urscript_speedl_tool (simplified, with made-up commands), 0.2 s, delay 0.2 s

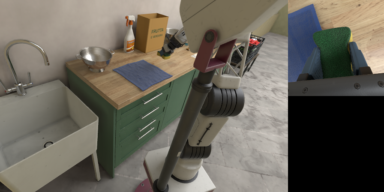R 230 519 1302, -35 80 49, 81 0 58, 48. Camera 1639, 7 60 79, 99 -12 0

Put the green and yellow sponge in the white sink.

speedl(in_tool([0.007, -0.054, -0.022, 0.00, 0.00, 0.00]), a=5)
rq_move(128)
